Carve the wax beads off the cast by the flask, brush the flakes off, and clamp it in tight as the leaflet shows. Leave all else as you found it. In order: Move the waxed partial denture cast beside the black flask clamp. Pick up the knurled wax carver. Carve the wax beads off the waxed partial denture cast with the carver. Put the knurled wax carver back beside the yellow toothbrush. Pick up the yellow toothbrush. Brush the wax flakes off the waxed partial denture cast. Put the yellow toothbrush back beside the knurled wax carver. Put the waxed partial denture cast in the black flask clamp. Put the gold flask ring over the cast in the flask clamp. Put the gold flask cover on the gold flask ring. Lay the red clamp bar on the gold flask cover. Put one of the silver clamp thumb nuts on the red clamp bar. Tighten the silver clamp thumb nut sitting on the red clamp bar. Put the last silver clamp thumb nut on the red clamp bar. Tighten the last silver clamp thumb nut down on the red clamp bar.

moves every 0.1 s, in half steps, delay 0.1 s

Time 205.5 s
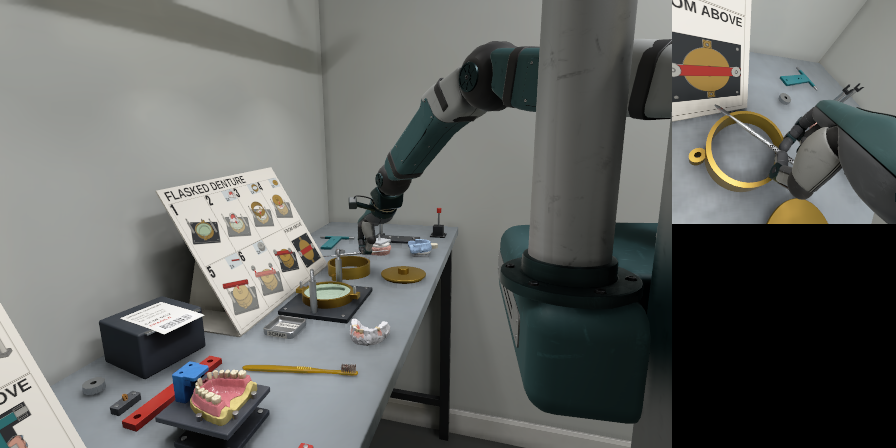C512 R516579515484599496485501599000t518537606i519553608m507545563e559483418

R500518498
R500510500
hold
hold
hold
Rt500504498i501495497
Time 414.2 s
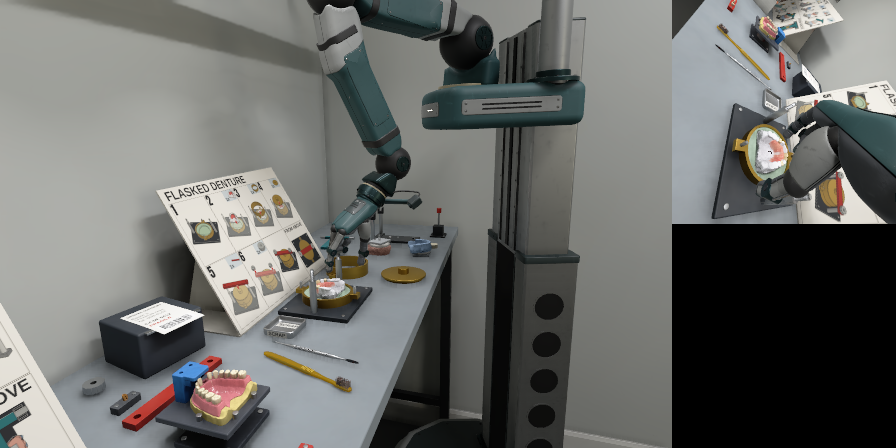C512 R503568469488599506417493444047t515504624i515590625m507543574e500435471

R495524510486526491500
R495534510490520491500
R494538508494512496500
R494538506
R494526504500502500500
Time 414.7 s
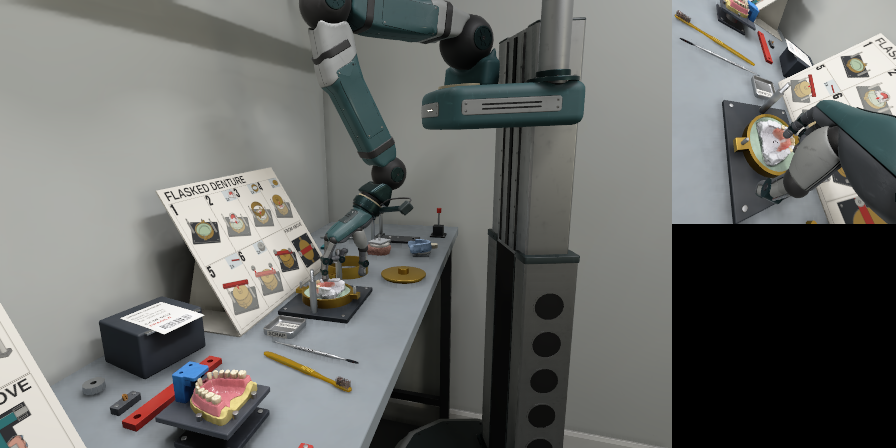C512 R501576471495600498408495461047t515504624i515590625m507543574e497444474

R492512504500502500500
R490502503500502500500
R490500503500502500500
hold
hold
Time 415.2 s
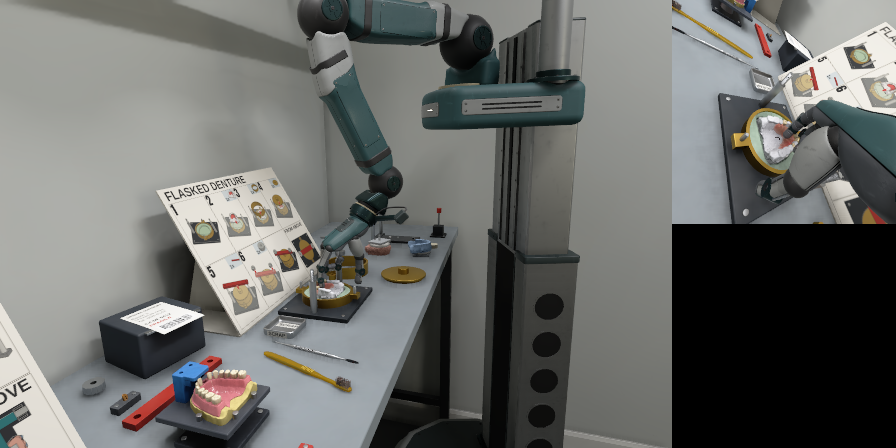C512 R499578472495600498407495462047t515504624i515589625m507543574e497445475

hold
R502480500
R502458498500498500500i500500501
R494444496502494504500
R484440493506490506500
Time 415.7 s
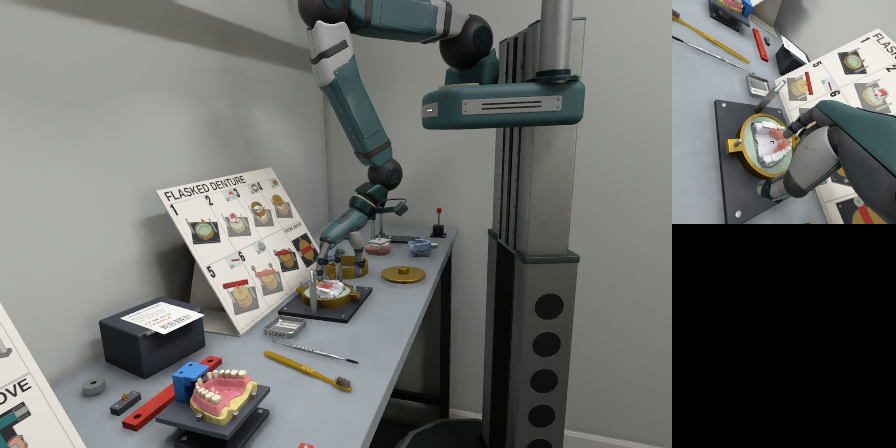C512 R499571471494600499408494461047t515504624i515590626m507543574e498437475

R482448493506490506500
R484464495504492506500
R492482498
hold
hold
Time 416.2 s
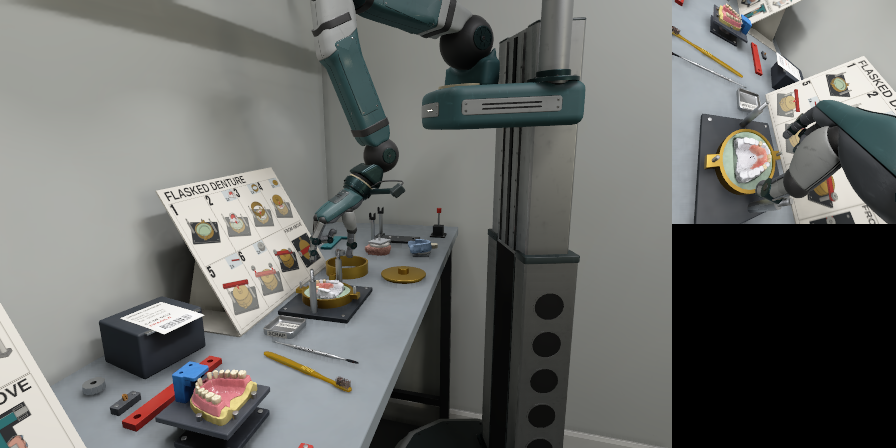C512 R496562470490599501411492455047t515504624i515589626m507543574e501428476

R498500500
hold
Rt500498501i501502500m499500505
Rt500493501i503508500m499503521
Rt500488500i504512499m498524542
Rt500487498i505511498m498555543
Rt500491498i503508498m499552527
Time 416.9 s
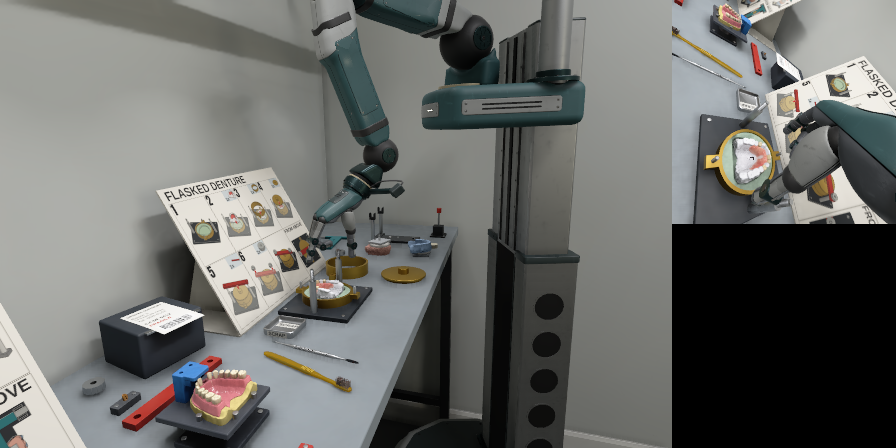C512 R495562470490599501411492455077t515492624i519601625m504567618e501428476

Ri502505499m500538507
Rm500517500
hold
R502500504500500500500t500505502i500492502m500493500
R505500520502504500500t500512501i500484501m500488500
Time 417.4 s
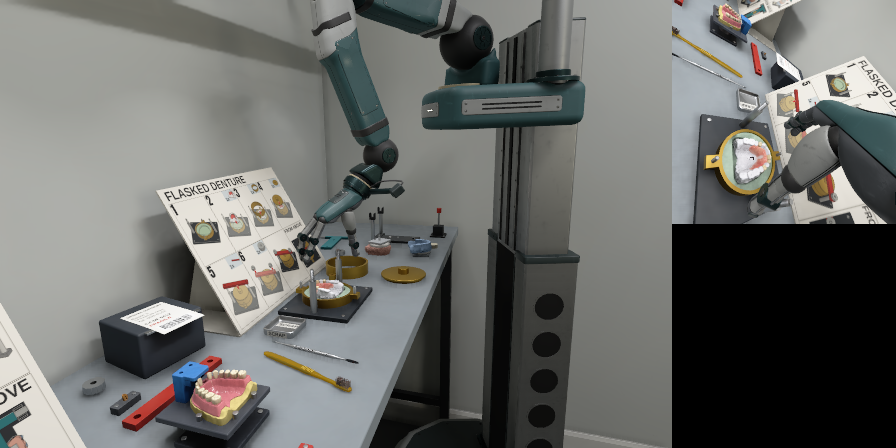C512 R496562470490599501411492456096t515489623i521604625m504603625e501428476

R508502541504506498500i500486501m500488500
R509502551506508498500t500511500i500490499m500488500
R509502555506510496500i500489500m500488500
R509502555506510496500t500506499i500488500m500488500
R509504553506510496500t500510500i500488500m500488500
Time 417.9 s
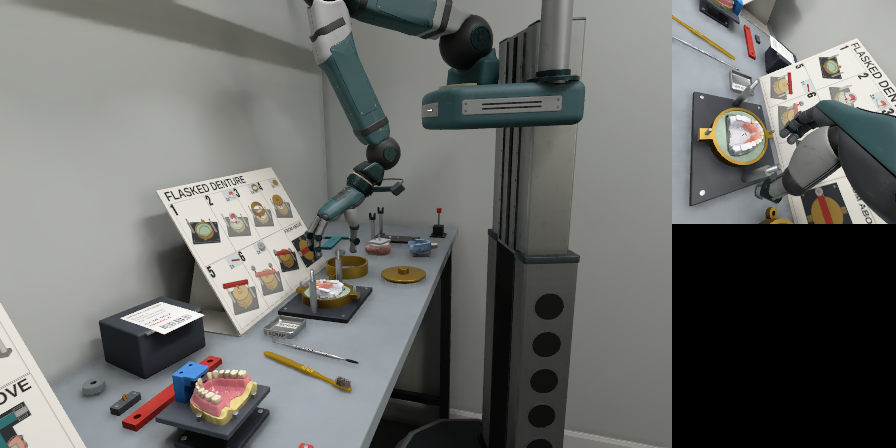C512 R498563483492599507407496462063t515504624i521581625m504583625e497429485

R507504552506510496500t500512500i500488500m500488500
R505506552506510494500t500511500i500488500m500488500
R501508550508508492500t500510500i500495500m500489500
R497510546509506490500t500510500i500494500m500494500
R492514540509504488500t500511500m500497500
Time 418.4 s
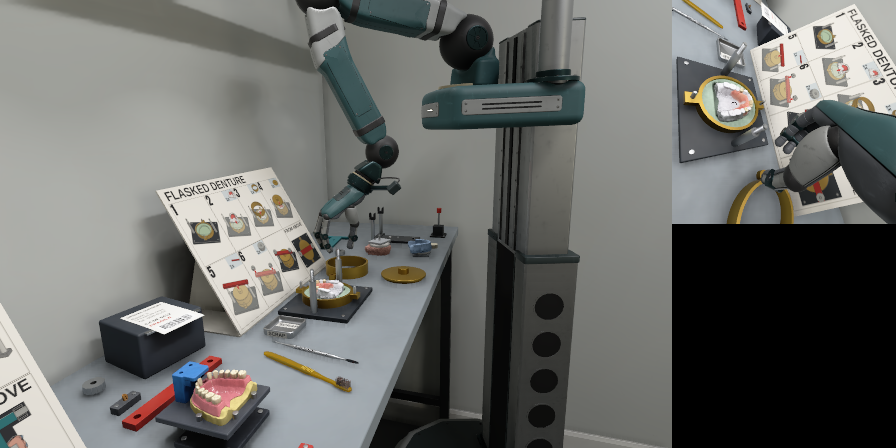C512 R499565496499599514405503470031t515521625i521567626m504565626e495429497

R490516535509502486500t500503499i500496499m500498499
R486518533509500484500t501514496i500489497m500494498
R486518531507498482500t500505499i500497499m500498499
R486518529507498482500t501513497i500493498m500497499
R486518529507498484500t500497502i500506502m500503501
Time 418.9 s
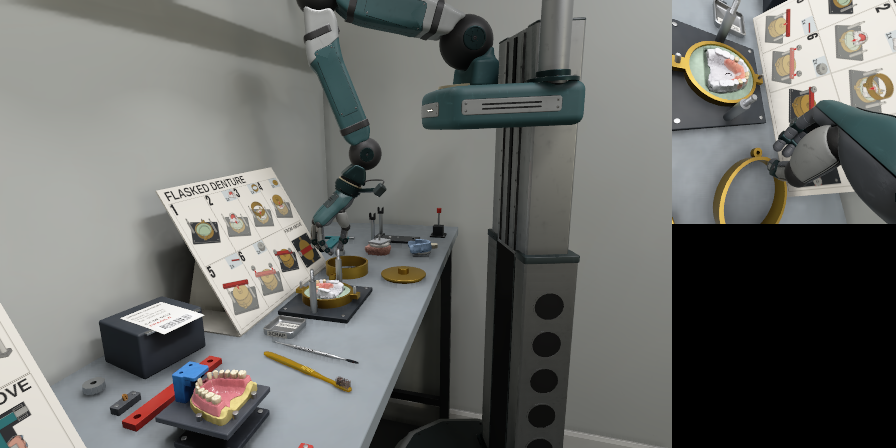C512 R497570505513597521406519470011t516534622i521558624m504561624e495427505

R486518527505498484500
R487516525505496486500
R491508516502498492500
R498502506
hold
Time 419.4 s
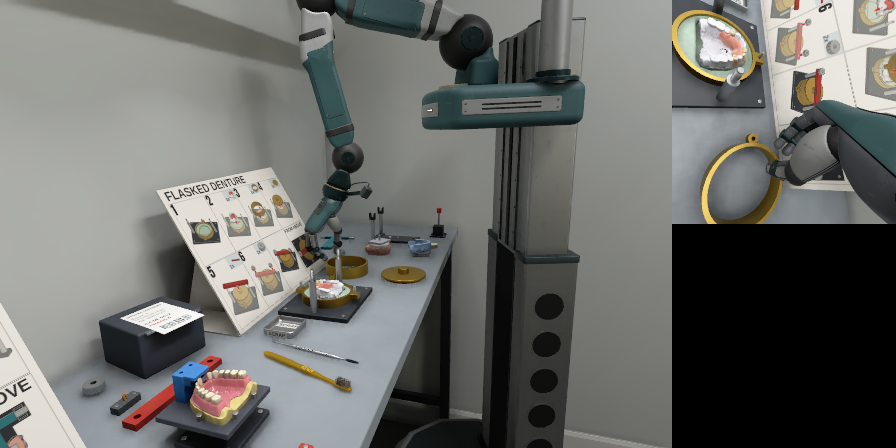C512 R494573509522595524409529470019t515530624i521564626m504564625e495427509

hold
hold
R496518498
R490534495
R492538496
R496532498
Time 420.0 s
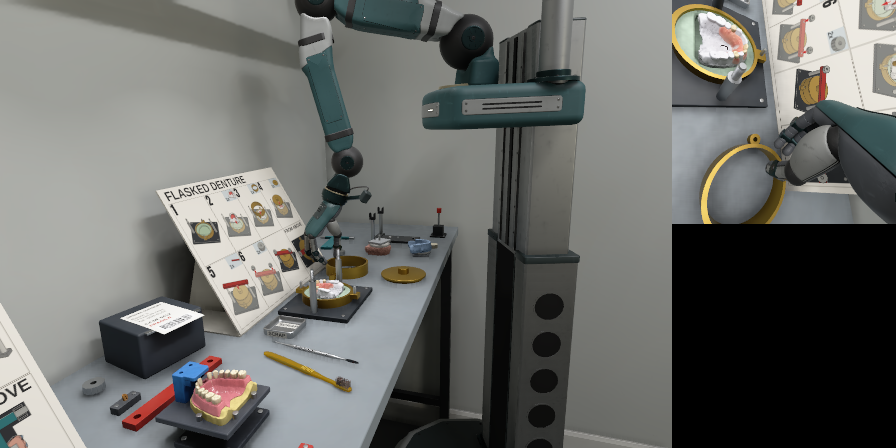C512 R493577509522595524409529470020t515530624i521564626m504564625e493433509

R500528498500500500500
R500524498
R498514500
R498506500
Ri500501500
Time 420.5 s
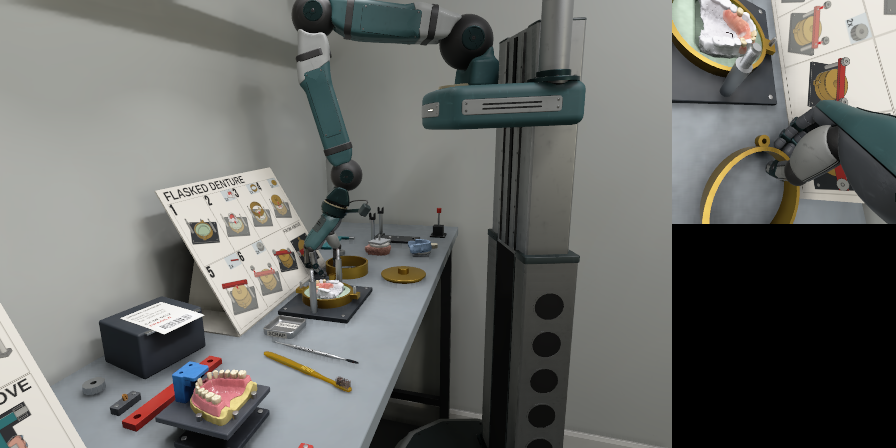C512 R493583509522595524409529469019t515530624i521563625m504564625e492438509

Ri500502500
Rt500506500i500496500m500496500
Rt500505500i500497500
Rt500505500i500496500m500495500
R500500502t500505500i500496500m500495500
Rt500505500i500496500m500495500
